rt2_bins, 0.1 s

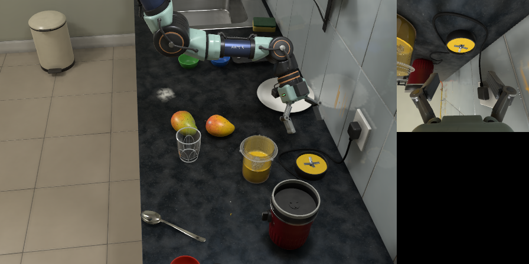R 496 -184 129, 29 -63 -72, 91 41 1, 96. Camera 70 -1102 1004, 9 73 -68, 99 -12 0

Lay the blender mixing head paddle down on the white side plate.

0 128 128 118 128 128 128 0
